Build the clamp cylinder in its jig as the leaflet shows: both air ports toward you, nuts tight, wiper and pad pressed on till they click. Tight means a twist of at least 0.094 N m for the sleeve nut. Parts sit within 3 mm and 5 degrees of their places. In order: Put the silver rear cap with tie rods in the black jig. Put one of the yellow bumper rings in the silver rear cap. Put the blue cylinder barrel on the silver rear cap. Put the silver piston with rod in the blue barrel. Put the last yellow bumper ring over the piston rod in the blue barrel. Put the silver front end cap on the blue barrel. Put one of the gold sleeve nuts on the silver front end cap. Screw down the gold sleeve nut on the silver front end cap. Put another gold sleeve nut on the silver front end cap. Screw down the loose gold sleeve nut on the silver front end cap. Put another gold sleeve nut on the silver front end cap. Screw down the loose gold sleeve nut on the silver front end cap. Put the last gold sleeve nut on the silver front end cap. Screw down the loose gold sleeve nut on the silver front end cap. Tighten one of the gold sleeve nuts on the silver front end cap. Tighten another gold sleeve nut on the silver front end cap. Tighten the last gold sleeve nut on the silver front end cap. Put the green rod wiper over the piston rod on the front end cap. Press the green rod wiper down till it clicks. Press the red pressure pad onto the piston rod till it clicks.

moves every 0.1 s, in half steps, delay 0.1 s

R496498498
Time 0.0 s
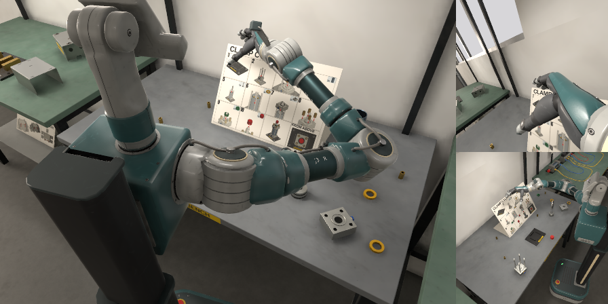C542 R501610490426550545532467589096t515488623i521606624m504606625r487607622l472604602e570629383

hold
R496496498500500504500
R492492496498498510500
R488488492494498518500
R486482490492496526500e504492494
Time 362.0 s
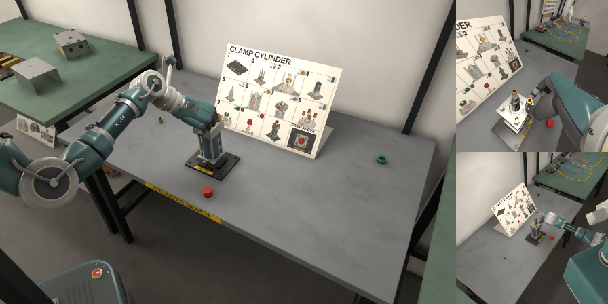C542 R479644439516589543595499468002t515534624i516557625m507545562r490543556l478542551e406611354

R498500502496464506500t499499500i500501500
R502500500494442510500t499498500i500501500e537462459
R504500502492424512500t500498500i500501500
R506498502490412514500t500497500i500501499
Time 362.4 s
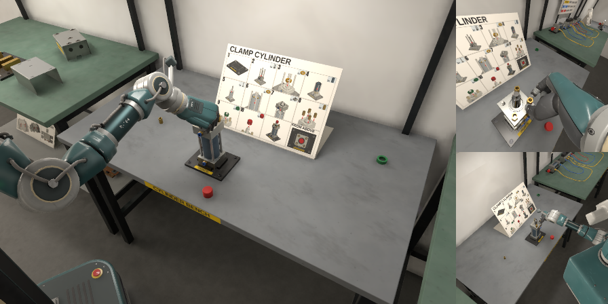C542 R479644440498591542600504497005t514532624i516560626m507545562r490543556l478542551e413604348

R504496506490408512500t500497500i500502499
R504494508488406510500t500499500
R502494510486406508500t500501500e553438555
R502494512486406506500
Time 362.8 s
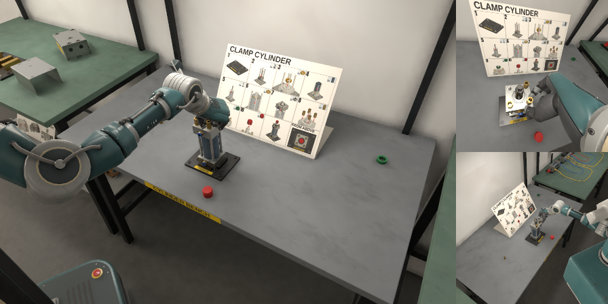C542 R479644440469592523582513556009t514530624i516562625m507545562r490543556l478542551e424592352

R500494510486412502500i499502500m500499504r500499504l500498502
R496494508492440500500t501500500l501497503
Rt501499500m500499508r500498507l500499504
Rl500500503
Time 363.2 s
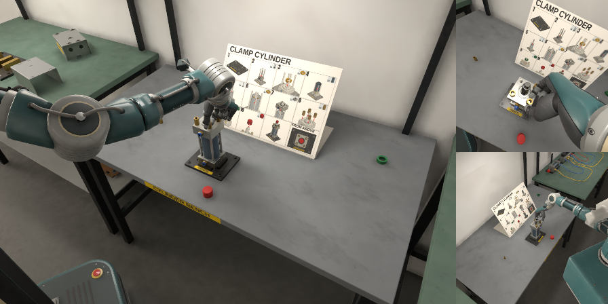C542 R479644441462593498545520587009t514530624i515564625m507543566r490542559l479539554e428585365

R496496498500500500500r500499503l500500502
R496498500m500500502r500500502l500500502
Rm500500502r500500502
Rt500504500i500495500m499501503r500500502l501500503
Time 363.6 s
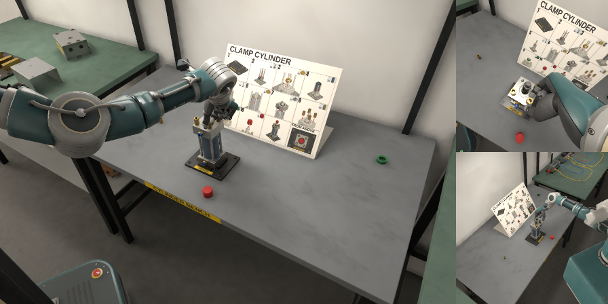C542 R479644441462593498544520587009t515530624i515564625m507543572r490540564l478540557e428585365

R498500500500506498500
R498500498500522498500t500504500i501495500r500500501
R496500496498552500500t500499500i501495500
R494500494498576500500t500501500i500498500
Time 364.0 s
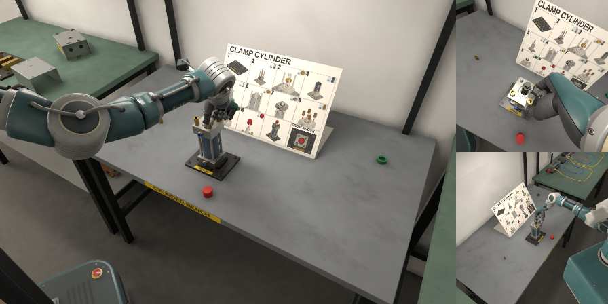C542 R479644441463593500550520585005t515532624i516560626m506544574r490540566l479539559e428586363

R494500494500592500500t500505499i500496499m500500499r500500499
R492500494500598500500t501509498i501492497m500500497r500500497l500500498e475534462
R490500496500600500500t501511497i502488496
R490500496500602500500m500500497r500500497l501500497
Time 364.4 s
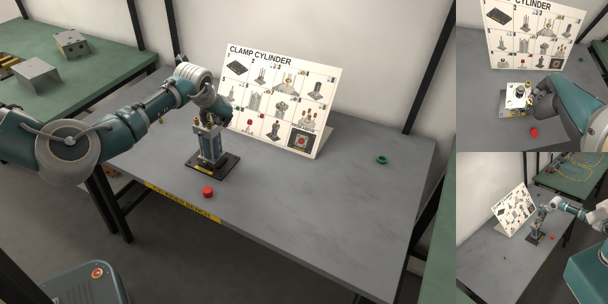C542 R479644440470593523591521535002t515534624i516559626m506544572r490540564l479539558e423594351

R490500498500606500500t501511497i502487496m500500497r500500497
R488500500500608500500t502511497i502488496m500500497r500500497l501500498
R488500500500610500500m500500497r500500497l500500498e479524568
R488500502500608500500m500500497r500500497l500500498e483514584
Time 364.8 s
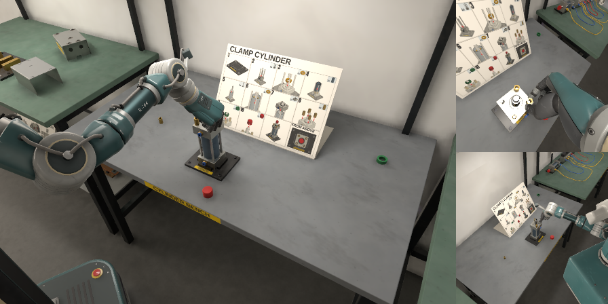C542 R479644440493592538592521466002t514534624i516558626m506544569r490540561l479540555e418600358

R488498504498602500500e484506594
R488498506498588502500m500500497r500501498l500501498e487498590
R492498504498554502500
R494498502498522502500t503511497m500500497r499501498l500501498
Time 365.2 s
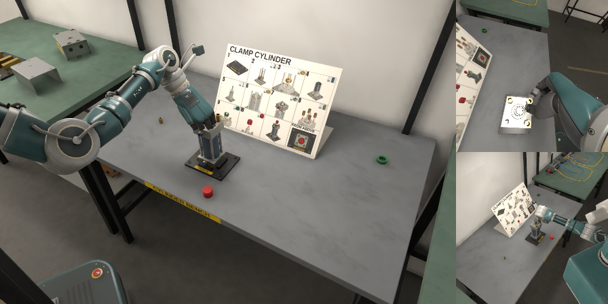C542 R478644440515592535556521420002t514534624i516558626m506545566r491540558l479540553e415601371

hold
hold
R496500502500498500500r500501499l500501500
R496500502500486500500t501505498i500495498r500501500
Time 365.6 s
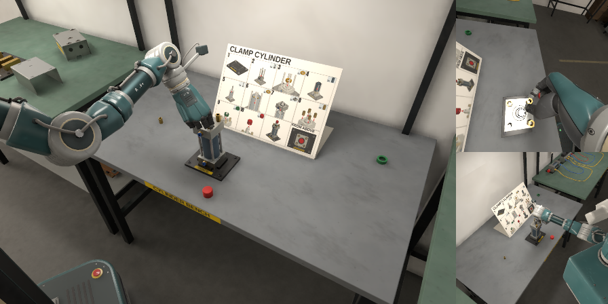C542 R478644440518593533548521415002t514534624i516558626m506545563r490541557l478541551e415601374

R498500502500470500500t500499500i500501500r500500501l500499500
R500500500500446500500r500499500l500499500
R502500500500426500500t500498500i500501500
R504500500500408500500t500497500i500501500e519488422
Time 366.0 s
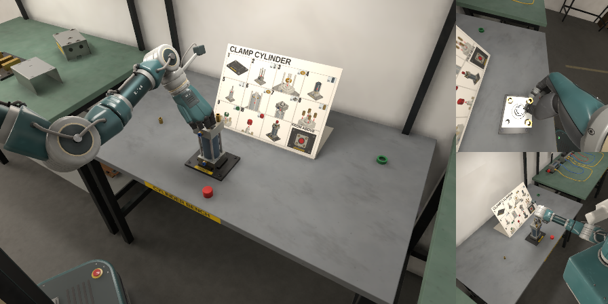C542 R478644440509593536569521430004t514533624i516560626m506545563r490541557l478541551e416601365

R506498502502398502500t500496500i500502500
R506498502502394502500i500502499
R504498504502392500500i500502499
R504496504500394500500m500499503r500499502l501500502
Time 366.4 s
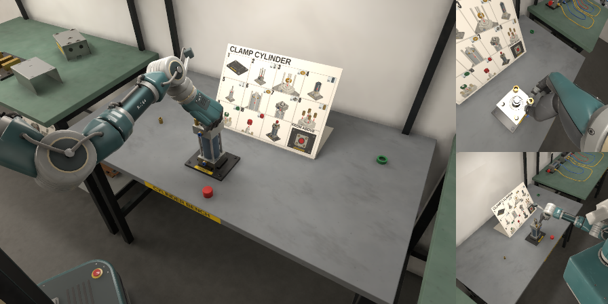C542 R479644440486593535596521482009t514530624i516563626m506545563r490541556l478541551e420598355

R504496506502396500500i499501500m500500504r500499506l501499503e532454495
R504496506502402500500m500500504r500500505
R504496506502406500500m500500507r500500503l500499505
R500496508502406500500t501501500r500500502
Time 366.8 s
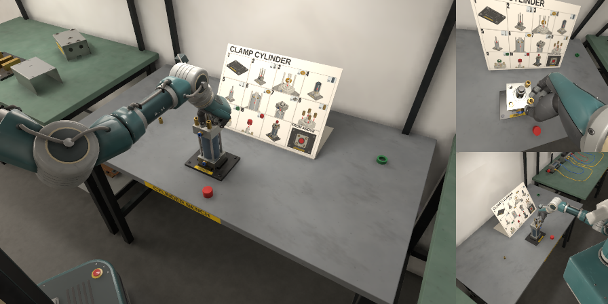C542 R479644440465593515580521556010t514529624i515565625m506544567r490540562l479540554e426589355

R498496510502408500500i500499500m500500505r500500502l500500504
R496496506502430498500r500500502
R496496504500464498500m500500502r500500502
Rr500500502
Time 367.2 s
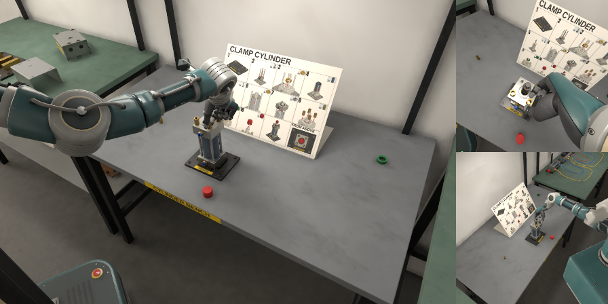C542 R479644441462593497542520589009t515530624i515564625m506543573r490540564l478539559e428584366

hold
R496498498500500500500
hold
hold
